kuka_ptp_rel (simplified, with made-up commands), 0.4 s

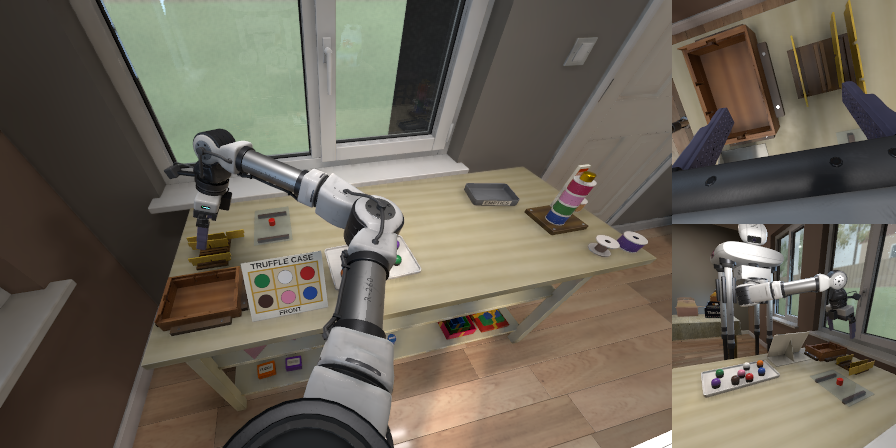R joints 34 89 -78 87 -78 85 -30, 793 172 917, -2 37 -93, 99 -9 -6, 110. Torso joints 572. Base. Camera 250 -21 1369, 71 -19 -68, -26 -97 0

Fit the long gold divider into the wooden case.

PTP_REL {A1 -5.66, A2 10.96, A3 -13.17, A4 -5.77, A5 9.08, A6 -8.80, A7 -5.51}
SET_torso({t1 1.4})
